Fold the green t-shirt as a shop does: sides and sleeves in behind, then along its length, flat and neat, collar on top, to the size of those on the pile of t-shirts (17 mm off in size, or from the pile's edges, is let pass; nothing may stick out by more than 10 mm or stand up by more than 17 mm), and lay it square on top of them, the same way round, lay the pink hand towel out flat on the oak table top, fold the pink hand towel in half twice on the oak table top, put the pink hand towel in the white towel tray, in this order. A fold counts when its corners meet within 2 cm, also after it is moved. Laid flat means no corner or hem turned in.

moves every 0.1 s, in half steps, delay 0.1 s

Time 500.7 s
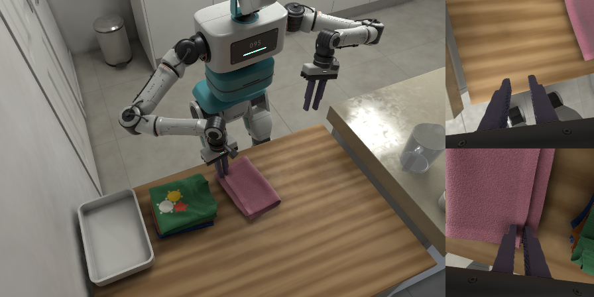C551 R492784445508600499415506447010e414726463 L576743491488594469407478470030e639704558

R505502503500500500495
R505500503501500498495
R504500502
R502502501500500500500
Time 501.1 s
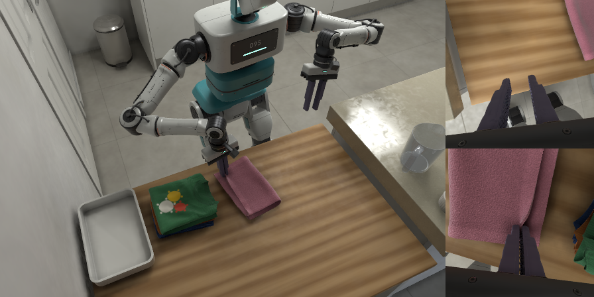C551 R493784445508600500415507447003e415726463 L576743491488594469407478470030e639704558

hold
hold
hold
R500498500501500498500
R499496497502500496500
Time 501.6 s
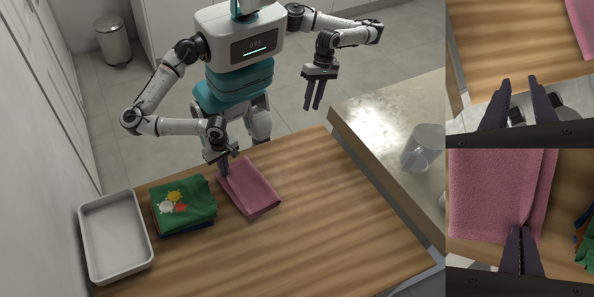C551 R493784445508600500415506447003e415726462 L576743491488594469407478470030e639704558

R497496496503500495500
R496494495502500492500
R494494494503500490500
R495496493505500491500
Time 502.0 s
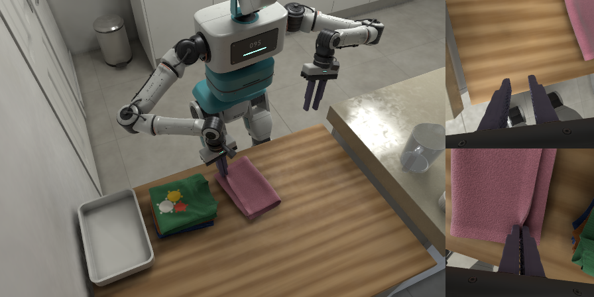C551 R493783444513599501416511447003e413725464 L576743491488594469407478470030e639704558

R493498492505500491500
R491500491503500490500
R490502490503500490500
R491502491504500493500
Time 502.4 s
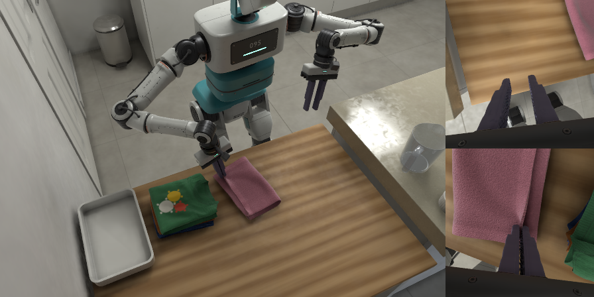C551 R491783443519598504417519448003e408722466 L576743491488594469407478470030e639704558

R493502492503500495500
R494502494503500495500
hold
hold
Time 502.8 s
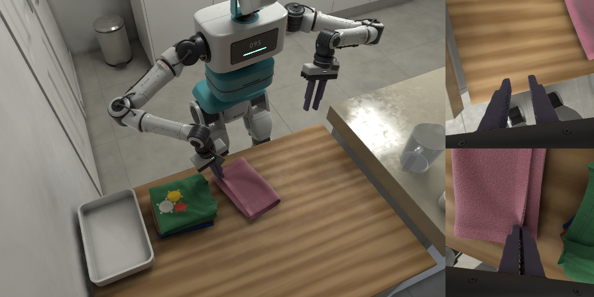C551 R489783441524597507418524448003e405720468 L576743491488594469407478470030e639704558

hold
R496500498498498504511
R491500495495496509514
R491494495492498514500
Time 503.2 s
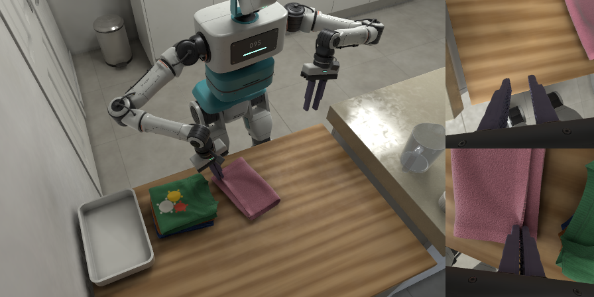C551 R489783441522597506418522447005e405720468 L576743491488594469407478469030e639704558

R495490497492500519500
R494490494491500520500
R492494493491500520500
R489502494493500517500
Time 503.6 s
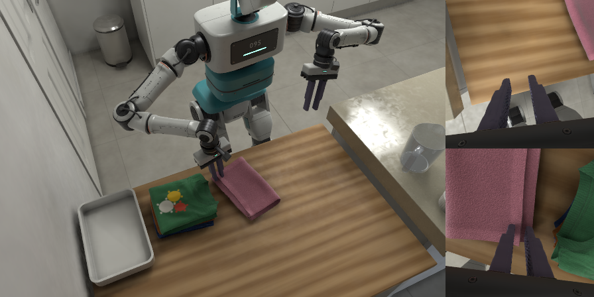C551 R487781440509600500416507446017e410722465 L576743491488594469407478469030e639704558

R489508494496500511500
R491512495
R495512497
R496510498
